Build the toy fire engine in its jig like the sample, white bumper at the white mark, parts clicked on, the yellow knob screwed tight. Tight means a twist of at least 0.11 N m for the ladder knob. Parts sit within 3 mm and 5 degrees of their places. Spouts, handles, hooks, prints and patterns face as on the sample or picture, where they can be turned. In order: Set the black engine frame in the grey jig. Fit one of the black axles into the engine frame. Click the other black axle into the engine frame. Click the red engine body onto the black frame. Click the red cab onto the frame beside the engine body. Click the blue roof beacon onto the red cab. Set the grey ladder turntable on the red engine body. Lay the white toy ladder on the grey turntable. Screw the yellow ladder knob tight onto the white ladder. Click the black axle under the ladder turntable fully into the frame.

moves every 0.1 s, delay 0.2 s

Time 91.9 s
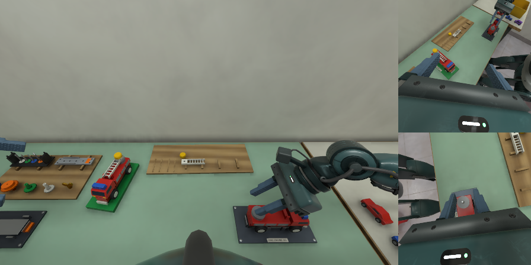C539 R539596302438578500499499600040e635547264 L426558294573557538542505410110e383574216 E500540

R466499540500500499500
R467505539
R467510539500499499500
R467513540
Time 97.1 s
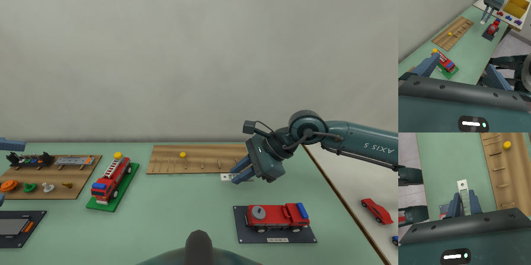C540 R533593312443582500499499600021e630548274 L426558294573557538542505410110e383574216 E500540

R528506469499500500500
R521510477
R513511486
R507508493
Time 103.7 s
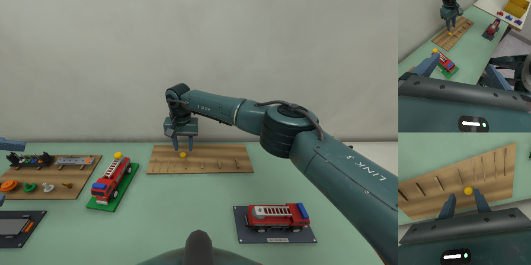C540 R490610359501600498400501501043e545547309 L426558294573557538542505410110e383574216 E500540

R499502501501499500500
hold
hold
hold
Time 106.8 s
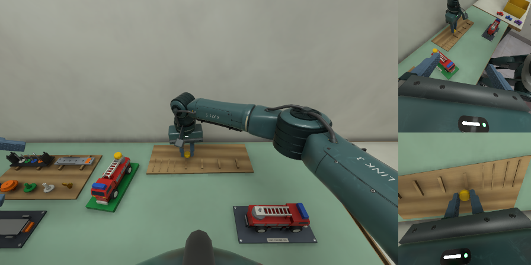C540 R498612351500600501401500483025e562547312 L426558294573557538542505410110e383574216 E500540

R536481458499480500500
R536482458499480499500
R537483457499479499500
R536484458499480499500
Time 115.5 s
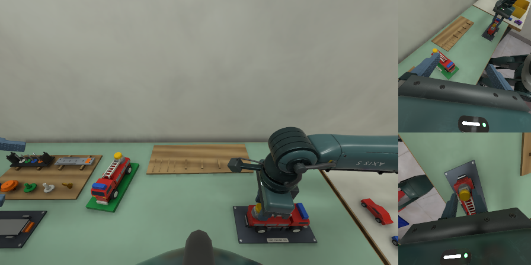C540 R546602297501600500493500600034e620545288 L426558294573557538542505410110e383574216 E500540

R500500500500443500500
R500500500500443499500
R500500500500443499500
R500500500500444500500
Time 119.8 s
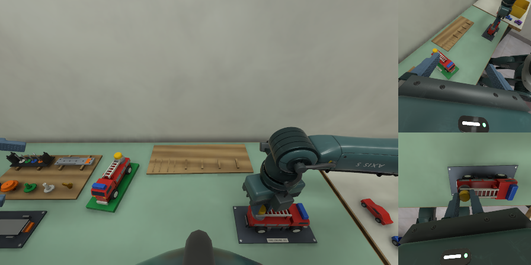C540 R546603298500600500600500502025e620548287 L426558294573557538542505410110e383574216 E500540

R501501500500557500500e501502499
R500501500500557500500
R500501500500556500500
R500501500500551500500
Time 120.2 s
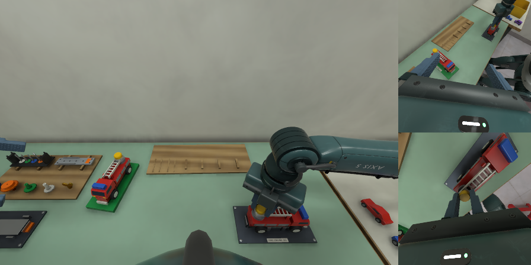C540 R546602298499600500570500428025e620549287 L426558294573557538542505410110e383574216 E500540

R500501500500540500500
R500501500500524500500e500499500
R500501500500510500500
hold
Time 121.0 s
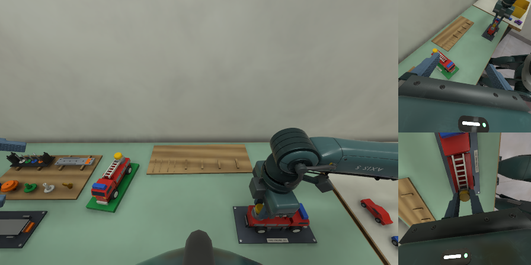C540 R546603297499600500507500400024e620550287 L426558294573557538542505410110e383575216 E500540

hold
R500499500500497500500
R500499500500484500500
R500500500500469500500
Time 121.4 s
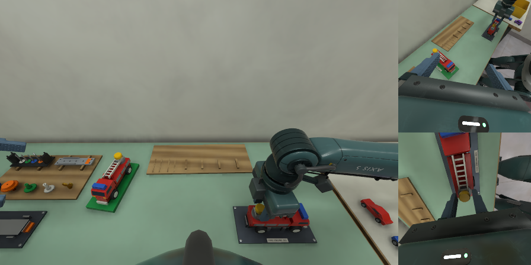C540 R546603297499600500508500400034e620550287 L426558294573557538542505410110e383575216 E500540

R500500500500456500500
R500500500500448500500
R500500500500443500500
R500500500500443500500e499493502
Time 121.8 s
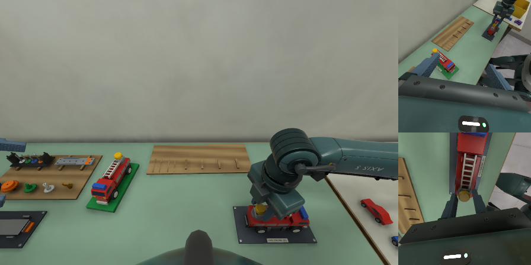C540 R546603297499600499553500415034e620550287 L426558294573557538542505410110e383574216 E500540

R500500500500443499500
R500500500500443499500
R500500500500444500500
R500500500500443500500
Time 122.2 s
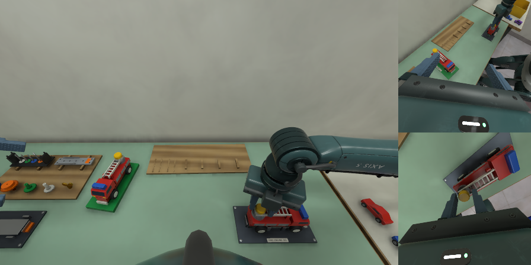C540 R546603297501600499598499481034e620547288 L426558294573557538542505410110e383574216 E500540

R500500500500443500500
R500500500500443500500e499494501
R500500500500443500500
R500500500500444499500
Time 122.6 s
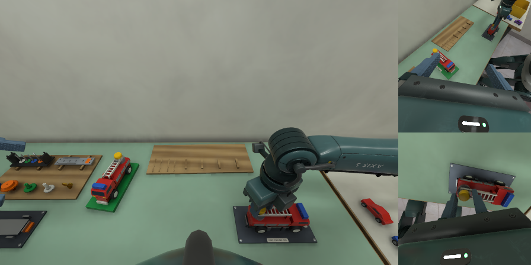C540 R546603297501600499581500559034e620546288 L426558294573557538542505410110e383574216 E500540

R500500500500444499500
R500500501500443500500
R500500500500443500500
R500500500500443500500e500493500
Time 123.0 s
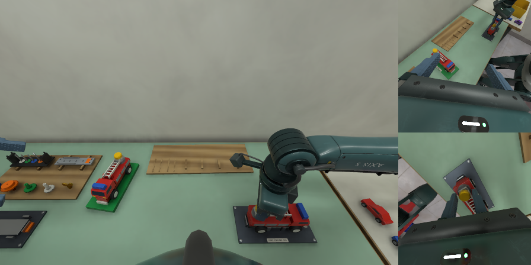C540 R546603297501600500514500599034e620545288 L426558294573557538542505410110e383574216 E500540

R500500500500444499500
R500500501500443499500
R500500500499443499500
R500500500499444500500
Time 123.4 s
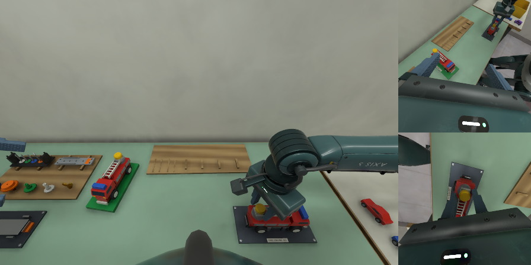C540 R546603298501600501437500578034e620543288 L426558294573557538542505410110e383574216 E500540

R500500500500443500500
R500500500500443500500
R500500500500443499500e500493501
R500500500500443499500
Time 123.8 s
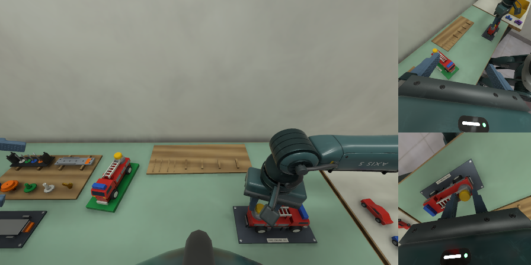C540 R546603298500600501400500508034e620543288 L426558294573557538542505410110e383574216 E500540

R500499500500443500500
R500500500500444500500
R500500500500449500500
R500500500500458499487
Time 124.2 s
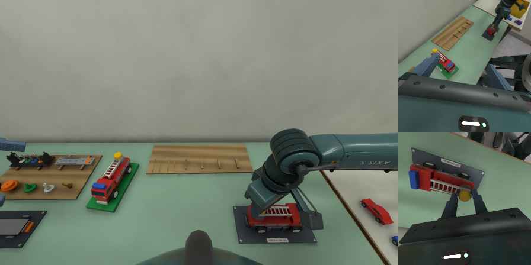C540 R546603297499600500426499433034e620541288 L426558294573557538542505410110e383574216 E500540

R500500500500475499500
R500500500500491500500
hold
hold
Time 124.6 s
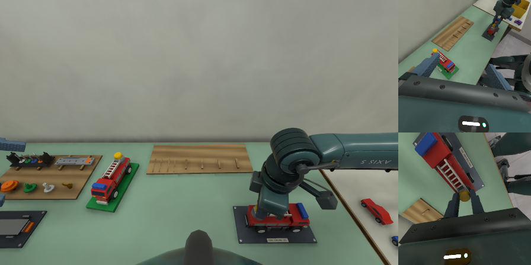C540 R546603297499600500466500406025e620541288 L426558294573557538542505410110e383574216 E500540

R500500500500500500495
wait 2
R500500500500516500500
R500500500500533500500e501500500
R500500500500546500500
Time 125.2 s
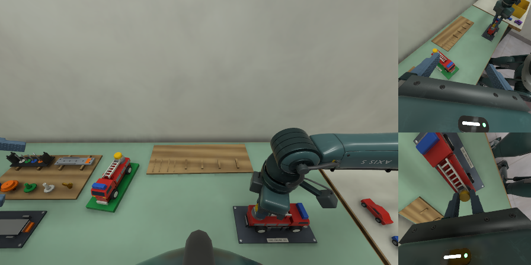C540 R546603298499600500459500409025e620541288 L426558294573557538542505410110e383574216 E500540

R500500500500553500500
R500500500500556501500e499501500
R500500500500557501500
R500500500500557501500
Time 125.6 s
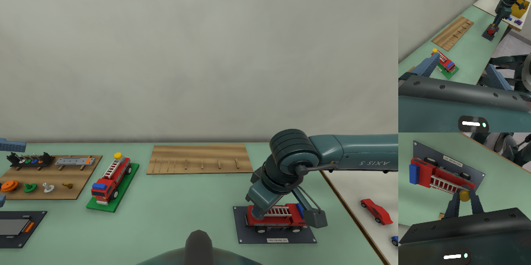C540 R546603297500600501409500458025e620542288 L426558294573557538542505410110e383575216 E500540

R501501500500557501500
R501501500500557501500
R501501500500557500500e501502500
R501501500500557500500
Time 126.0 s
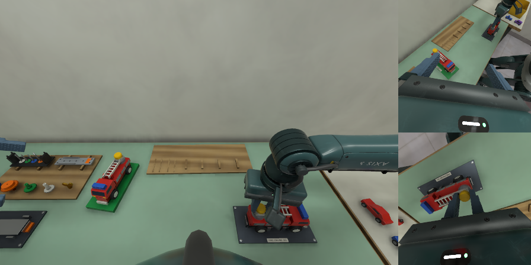C540 R546603297500600501407500538025e620543288 L426558294573557538542505410110e383574216 E500540

R501501500500557500500
R501501500500557500500
R502501500501557501500e501502498
R502501500501556501500
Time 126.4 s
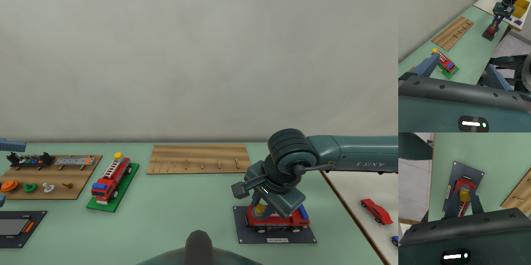C540 R545603297501600500464500593025e619545288 L426558294573557538542505410110e383574216 E500540

R502501500500557500500
R502501500500558500500
R502501500500558500500e500502499
R502501500500557500500
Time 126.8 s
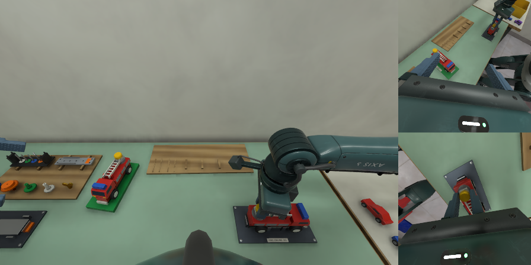C540 R545603297500600500543500590025e620546288 L426558294573557538542505410110e383574216 E500540

R502501500500557500500
R501501499500556500500
R501501499500557500500e501502499
R501501499500557500500
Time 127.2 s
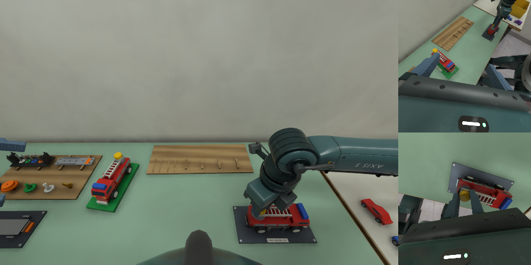C540 R546603298500600499595500532025e620548287 L426558294573557538542505410110e383574216 E500540

R501501500499557500500
R501501500499557500500
R501501500500557500500
R500501499500557500500e501502499
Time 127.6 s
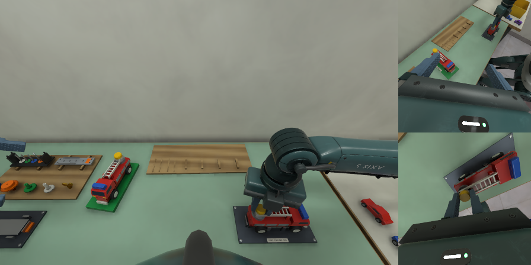C540 R546603298499600499588500452025e620549287 L426558294573557538542505410110e383574216 E500540

R500501499500556500500
R500501500500551500500
R500501500500541500500
R500501500500525500500
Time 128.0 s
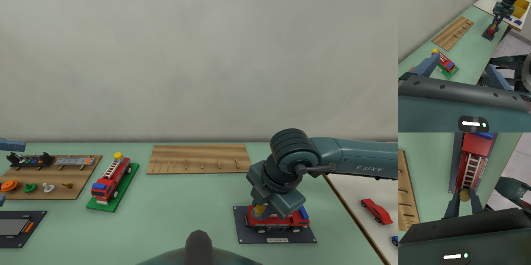C540 R546603297499600500529500404025e620550287 L426558294573557538542505410110e383574216 E500540

hold
hold
hold
R500501500500499500510
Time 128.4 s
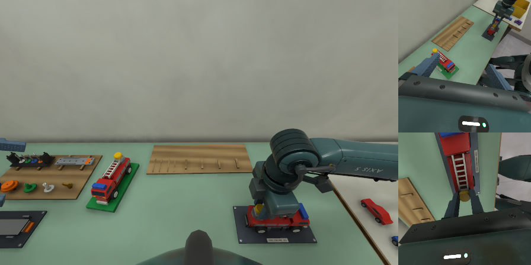C540 R546603297499600500507500400025e620551286 L426558294573557538542505410110e383574216 E500540

R500501500500499500509
hold
hold
R500499500500492500500
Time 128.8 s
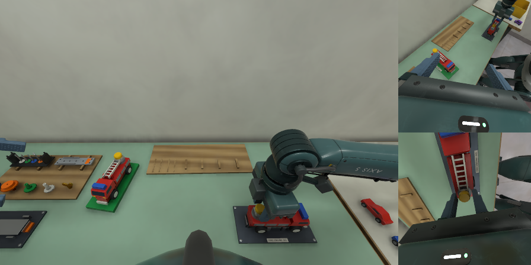C540 R546603297499600500508500400034e620551286 L426558294573557538542505410110e383574216 E500540

R500499500500477500500
R500500500500462500500e500494501
R500500500500451500500
R500500500500446500500
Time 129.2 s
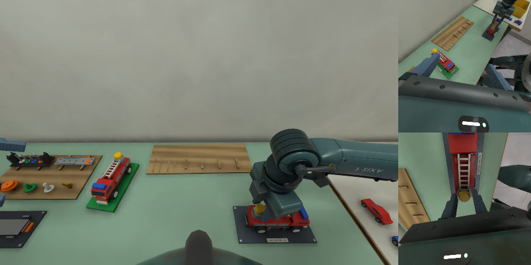C540 R546603297499600500537500407034e620550286 L426558294573557538542505410110e383574216 E500540

R500500500500444499500
R500500500500444499500
R500500500500444500500e498493502
R500500500500445500500
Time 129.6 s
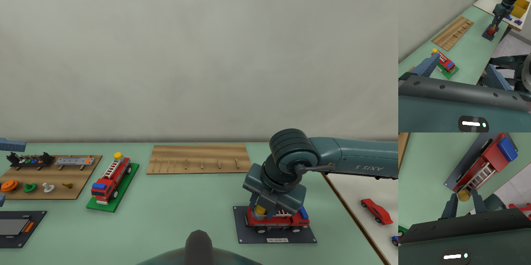C540 R546603297500600499592500460034e620549287 L426558294573557538542505410110e383574216 E500540

R500500500500445500500
R500500500500444499500
R500500500500444499500
R500500501500448500500
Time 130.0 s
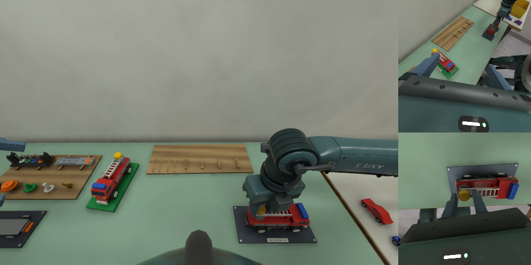C540 R546603297501600499592500538034e620547288 L426558294573557538542505410110e383574216 E500540

R500500500500454500500
R501500500500468500487
R500500500500484500500
hold
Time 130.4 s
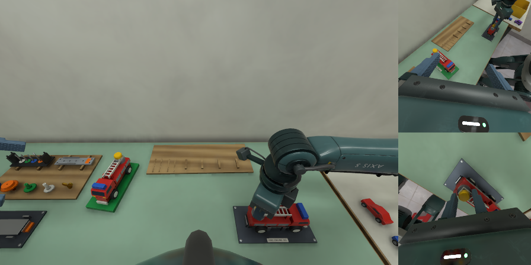C540 R546603297501600500551500586033e620546288 L426558294573557538542505410110e383574216 E500540

R500500500
hold
R500500500500500500495
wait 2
R500500500500516500500e499496501
R500500500500533500500
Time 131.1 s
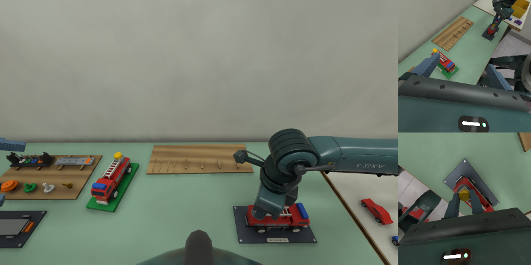C540 R546603297501600500548500588025e620546288 L426558294573557538542505410110e383574216 E500540

R500500500500546500500
R500500500500553500500
R500501500500555501500
R500501500500556501500
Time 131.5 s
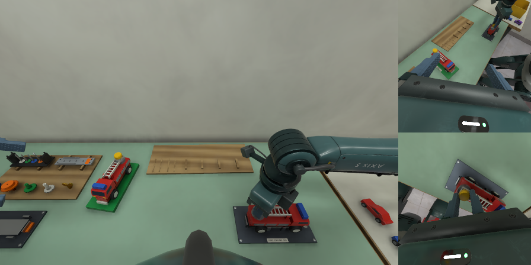C540 R546603297501600500584500555025e620547288 L426558294573557538542505410110e383574216 E500540

R501501500500556501500e500502498
R501501500500556500500
R501501500500550500500
R501501500500542500500
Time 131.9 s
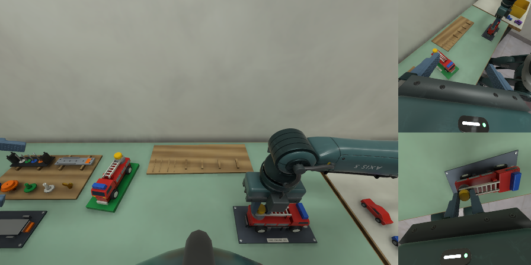C540 R546603297500600499598500478025e620548287 L426558294573557538542505410110e383574216 E500540

R501501500500525500500
R501501500500510500500
hold
hold
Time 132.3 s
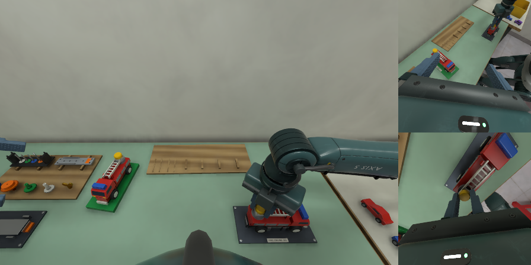C540 R545603298500600499576500435025e620550287 L426558294573557538542505410110e383574216 E500540

R501501500500501500511
hold
hold
hold
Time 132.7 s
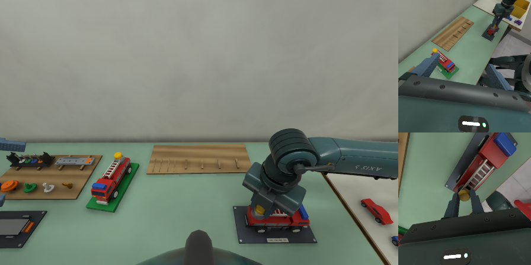C540 R546604297499600499576500434035e620550287 L426558294573557538542505410110e383574216 E500540

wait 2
R500498500500493500538
R500497500500484500500
R500496500500471500500
R500496500500460500500e501493501
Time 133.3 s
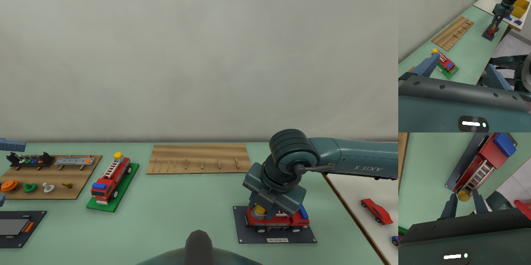C540 R546603297500600499580500440041e620549287 L426558294573557538542505410110e383574216 E500540

R501497500500451500500e500491501
R501498500500446500500
R502499500500442500500
R502500500500441500500
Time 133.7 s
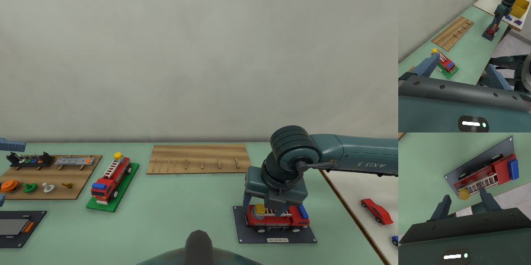C540 R546602297500600499600500495074e620547287 L426558294573557538542505410110e383574216 E500540

R503500500501441500500
R503500500501443500500
R503501500500446499500e502496499
R503503500500451499500
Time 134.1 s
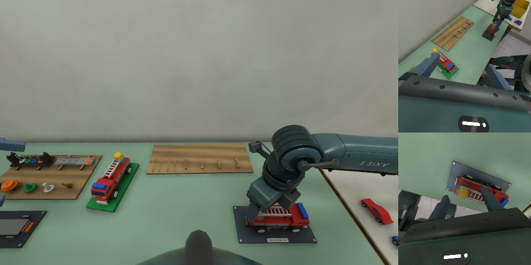C540 R547601297500600500571500571074e621546286 L426558294573557538542505410110e383574216 E500540

R502505500500460500500
R502508500500469500500
R501512500500481500500
R500515500500490500500
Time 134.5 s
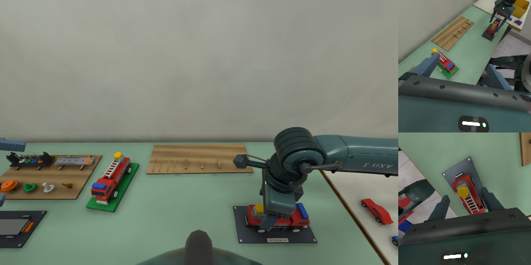C540 R548603297500600500514500599074e622546286 L426558294573557538542505410110e383574216 E500540

R500519500500496500500
R500520500
R500520500
R500519500
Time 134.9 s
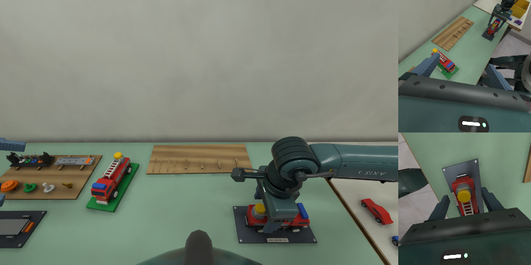C540 R548610297500600500500500600074e622549285 L426558294573557538542505410110e383574216 E500540

R500516500e499505500
R500512500e498502501
R500508500
R500505500500500500472
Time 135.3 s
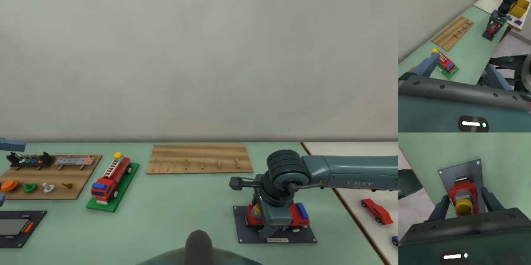C540 R548617297500600500500500600074e621552285 L426558294573557538542505410110e383574216 E500540

hold
hold
hold
hold
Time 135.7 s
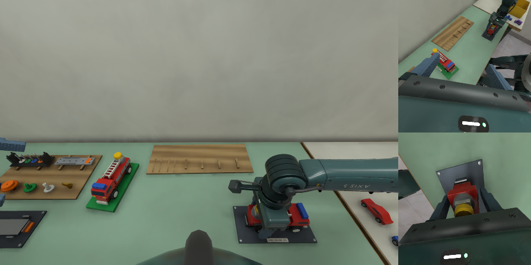C540 R548619297500600500500500600061e621552285 L426558294573557538542505410110e383574216 E500540

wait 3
R500502500
R500504500
R500507500
R500511500
R500514500
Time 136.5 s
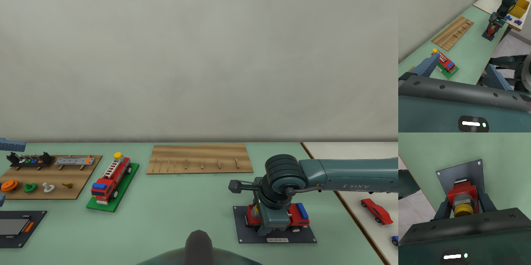C539 R548619298500600500500500600057e621552285 L426558294573557538542505410110e383574216 E500540

R500515500
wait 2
R500512500
R500508500
R500504500
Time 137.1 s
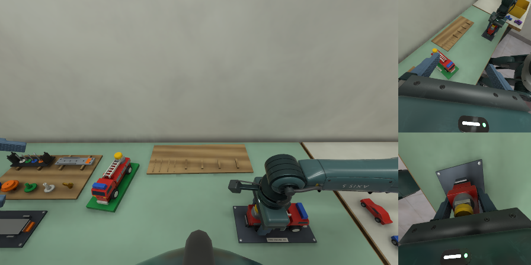C539 R548619298500600500500500600057e621553286 L426558294573557538542505410110e383575216 E500540

R500501500500500500510
R500500500
hold
hold
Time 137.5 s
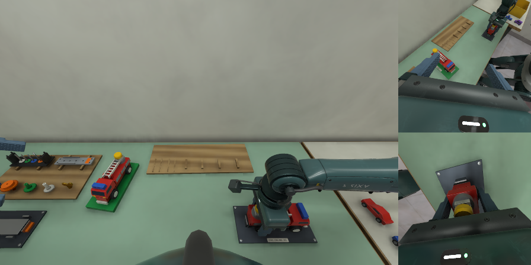C540 R548619298500600500500500600067e621552285 L426558294573557538542505410110e383574216 E500540

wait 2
R501497500
R501493500
R503486500
R505482500
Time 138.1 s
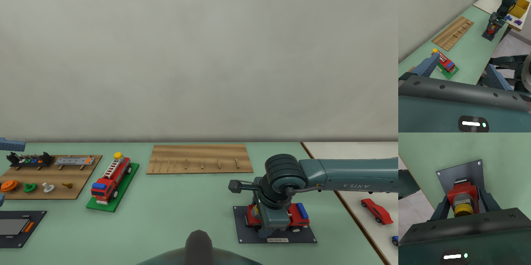C540 R548618298500600500500500600067e621552285 L426558294573557538542505410110e383574216 E500540

R507479500
R508479500
R507484500
R505490499
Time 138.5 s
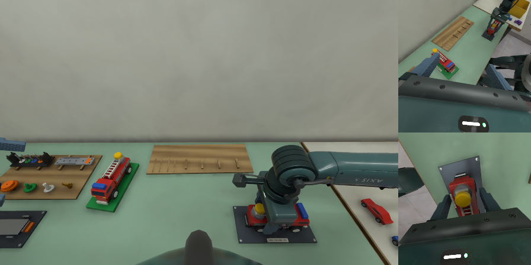C540 R550610297500600500500500600067e624548283 L426558294573557538542505410110e383574216 E500540

R502495500
hold
hold
R500500500500500500460
